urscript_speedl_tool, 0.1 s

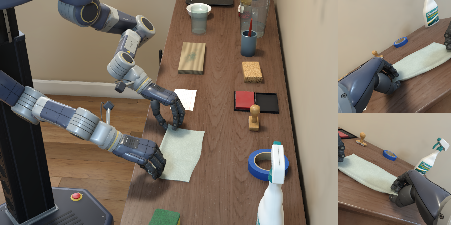R -54 946 1112, 32 94 13, 93 -29 -23, 14, tips 15 32 125, 21 60 126, 4 61 125, -13 63 123, -29 64 110. L -6 946 1306, 23 94 -26, -93 29 23, 13, tips 15 -33 124, 21 -60 126, 4 -63 125, -14 -62 122, -29 -62 110. Camera 1790, -1 57 82, 100 1 0

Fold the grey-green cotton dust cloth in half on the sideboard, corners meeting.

speedl(in_tool([0.003, -0.029, -0.007, 0.61, 0.01, 0.13]), a=5) # right
rq_move(178) # right
set_thumb([0.000, 0.000, 0.000]) # right
set_index([0.000, 0.000, 0.000]) # right
set_middle([0.000, 0.022, 0.005]) # right
set_ring([0.000, 0.000, 0.000]) # right
set_little([0.011, -0.002, -0.007]) # right
speedl(in_tool([0.000, 0.030, -0.004, -0.66, 0.02, -0.14]), a=5) # left
rq_move(174) # left
set_thumb([0.000, 0.000, 0.000]) # left
set_index([0.000, 0.000, 0.000]) # left
set_middle([0.000, 0.000, 0.000]) # left
set_ring([0.009, -0.008, 0.000]) # left
set_little([0.000, 0.000, 0.000]) # left
